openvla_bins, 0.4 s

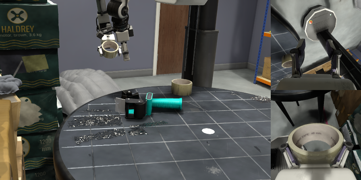R -129 -186 1601, 20 78 -59, -96 5 -26, 87. L -43 -161 1350, 12 73 67, -13 -66 74, 56. Camera 1149, 3 -95 -32

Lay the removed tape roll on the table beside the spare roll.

128 128 128 128 128 128 210 103 102 193 143 125 123 148
